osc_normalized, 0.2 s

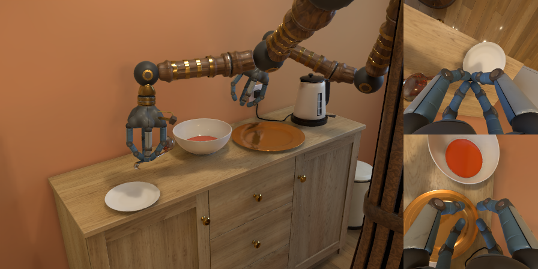R 684 -134 981, 26 35 -90, 68 -72 -9, 46, tips 0 -33 179, 33 0 179, 0 33 179, -33 0 179. L 616 435 935, -6 15 -99, -87 47 13, 11, tips 0 15 176, 16 2 177, -1 -16 176, -15 -3 176. Camera -401 1090 1526, 68 -61 -40, -68 -73 -3

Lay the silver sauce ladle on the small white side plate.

[0.007, 0.038, -0.012, 0.000, 0.000, 0.000, 0.53, 0.000, 0.000, 0.000, 0.000, 0.000, 0.000, 0.000, 0.000, 0.000, 0.000, 0.000, 0.000, -0.035, 0.238, -0.028, 0.004, 0.007, -0.156, 1.00, 0.000, 0.000, 0.000, 0.000, 0.000, 0.000, 0.000, 0.000, 0.000, 0.000, 0.000, 0.000]
